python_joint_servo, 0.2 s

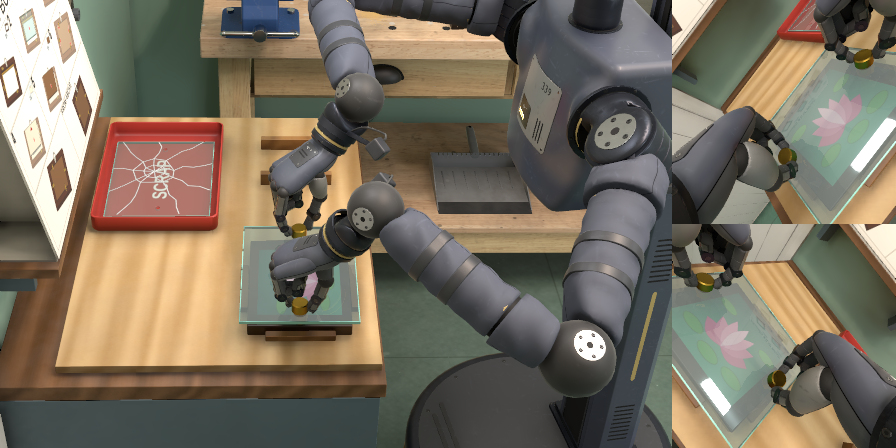R joints 99 15 -100 107 -121 74 -95, 506 54 68, -1 1 -100, 97 24 -1, 8, tips 14 31 124, 16 63 125, 7 45 63, -10 43 56, -22 42 51. L joints 51 55 -41 113 65 -77 15, 532 230 67, 0 1 -100, -86 50 1, 7, tips 16 -31 124, 15 -63 124, 6 -44 67, -9 -40 60, -21 -40 54. Torso joints 587. Base. Camera 755 1415 1092, -18 -79 -59, -98 20 3
right.servo_j([1.722, 0.267, -1.740, 1.863, -2.114, 1.293, -1.658])
right.gripper.move(0.008)
right.move_thumb(0.014, 0.031, 0.124)
right.move_index(0.016, 0.063, 0.125)
right.move_middle(0.007, 0.045, 0.063)
right.move_ring(-0.010, 0.043, 0.056)
right.move_little(-0.022, 0.042, 0.051)
left.servo_j([0.885, 0.960, -0.711, 1.979, 1.138, -1.336, 0.258])
left.gripper.move(0.007)
left.move_thumb(0.016, -0.031, 0.124)
left.move_index(0.015, -0.063, 0.124)
left.move_middle(0.006, -0.044, 0.067)
left.move_ring(-0.009, -0.040, 0.060)
left.move_little(-0.021, -0.040, 0.054)
torso.move(0.587)
base.move(0.000, 0.000, 0.000)

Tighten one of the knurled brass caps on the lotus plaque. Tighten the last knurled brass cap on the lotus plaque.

right.servo_j([1.722, 0.115, -1.730, 1.754, -2.061, 1.602, -1.252])
right.gripper.move(0.000)
right.move_thumb(0.017, 0.050, 0.118)
right.move_index(0.018, 0.046, 0.120)
right.move_middle(0.007, 0.045, 0.064)
right.move_ring(-0.011, 0.043, 0.055)
right.move_little(-0.021, 0.041, 0.051)
left.servo_j([0.967, 0.965, -0.769, 1.795, 1.513, -1.304, -0.343])
left.gripper.move(0.000)
left.move_thumb(0.017, -0.050, 0.118)
left.move_index(0.018, -0.046, 0.119)
left.move_middle(0.006, -0.044, 0.064)
left.move_ring(-0.009, -0.041, 0.057)
left.move_little(-0.021, -0.041, 0.052)
torso.move(0.586)
